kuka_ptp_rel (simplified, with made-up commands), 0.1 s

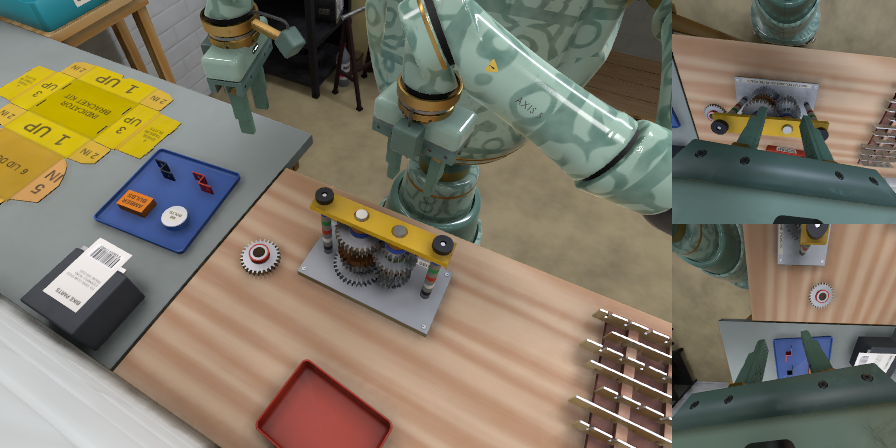R joints 100 58 -90 127 -121 113 -73, 367 -233 243, -2 0 -100, 97 26 -2, 47. L joints 76 15 -70 114 135 -143 143, 353 20 217, 0 0 -100, 13 99 0, 47. Torso joints 390. Base. Camera 726 120 625, -50 -30 -81, -49 87 -2

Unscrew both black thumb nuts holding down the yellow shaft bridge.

R: PTP_REL {A1 -1.10, A2 -2.38, A3 0.75, A4 -0.96, A5 -0.41, A6 -0.09, A7 5.35}
L: PTP_REL {A1 0.95, A2 0.60, A3 -0.67, A4 -0.33, A5 -0.66, A6 1.79, A7 -5.55}
